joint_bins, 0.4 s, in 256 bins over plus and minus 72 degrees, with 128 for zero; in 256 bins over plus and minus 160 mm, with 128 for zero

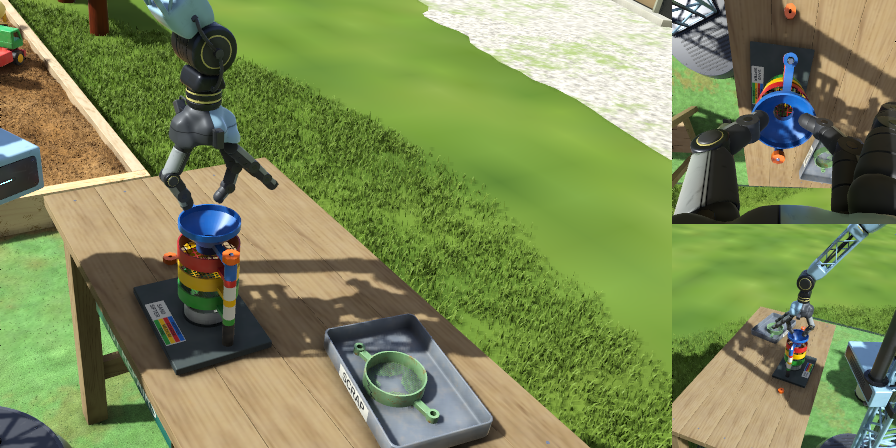R joints -33 24 24 125 -18 34 3, 369 416 1030, 1 0 -100, 39 92 1, 40, tips 0 -33 176, 30 123 159, 0 31 178, -30 125 157. Torso joints 584. Base. Camera 1096 -392 1652, -41 75 -52, 83 54 12

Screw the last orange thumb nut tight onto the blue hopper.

124 129 136 129 123 129 115 67 128 128 128 128 128 128 128 128 128 128 128 128 128 128 128 128
